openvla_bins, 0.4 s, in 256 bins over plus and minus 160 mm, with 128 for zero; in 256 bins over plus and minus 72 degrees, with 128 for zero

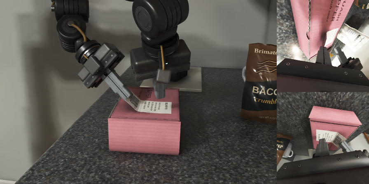R 48 0 653, 5 67 74, -97 22 -13, 0. L -29 6 694, 66 73 -20, 66 -68 -31, 0. Base. Camera 333, 0 -95 -31

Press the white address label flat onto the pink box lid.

135 147 155 128 128 128 0 128 128 128 128 128 128 0 128 128 128
